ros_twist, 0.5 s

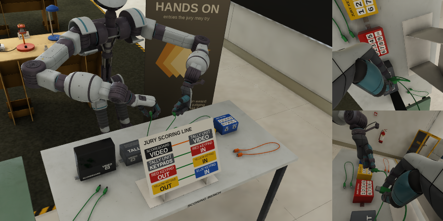R 697 -164 306, -4 33 -94, 56 79 26, 8, tips 21 42 153, 30 72 155, 5 70 154. L 706 7 255, 17 -96 -20, -11 -22 97, 0, tips 23 -44 153, 24 -73 155, 9 -56 79. Base. Camera 1719 -979 1268, -60 55 -58, 64 77 6

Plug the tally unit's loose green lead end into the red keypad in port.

right_twist: {linear: {x: 0.096, y: 0.010, z: -0.131}, angular: {x: -0.40, y: 0.17, z: 0.26}}
right_gripper: {position: 0.000}
right_thumb: {thumb_x: 0.000, thumb_y: 0.000, thumb_z: 0.000}
right_index: {index_x: 0.000, index_y: 0.000, index_z: 0.000}
right_middle: {middle_x: 0.000, middle_y: 0.000, middle_z: 0.000}
left_twist: {linear: {x: 0.081, y: 0.036, z: 0.004}, angular: {x: -0.42, y: 0.40, z: 0.28}}
left_gripper: {position: 0.000}
left_thumb: {thumb_x: 0.000, thumb_y: 0.000, thumb_z: 0.000}
left_index: {index_x: 0.000, index_y: 0.000, index_z: -0.002}
left_middle: {middle_x: 0.000, middle_y: 0.000, middle_z: 0.000}
cmd_vel: {linear: {x: 0.000, y: 0.000}, angular: {z: 0.000}}
